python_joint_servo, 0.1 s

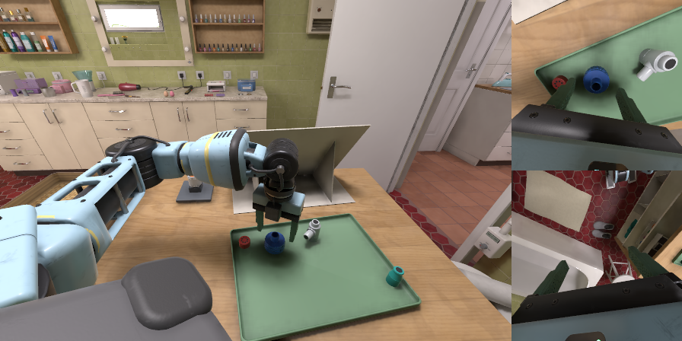R joints 25 122 25 126 127 -85 42, 355 -336 254, 0 0 -100, 0 100 0, 110. L joints 108 60 -77 112 -94 95 75, 473 307 63, 0 0 -100, 41 -91 0, 75. Torso joints 373. Base. Head 48 32. Camera 187 67 476, 57 63 -53, 74 -67 0
right.servo_j([0.441, 2.136, 0.430, 2.193, 2.215, -1.489, 0.741])
right.gripper.move(0.110)
left.servo_j([1.879, 1.051, -1.350, 1.957, -1.648, 1.649, 1.316])
left.gripper.move(0.075)
torso.move(0.373)
base.move(0.000, 0.000, 0.000)
head.move(0.836, 0.558)

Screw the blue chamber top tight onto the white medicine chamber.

right.servo_j([0.436, 2.135, 0.428, 2.195, 2.211, -1.485, 0.742])
left.servo_j([1.852, 1.053, -1.394, 1.957, -1.691, 1.593, 1.316])
torso.move(0.374)
head.move(0.834, 0.558)
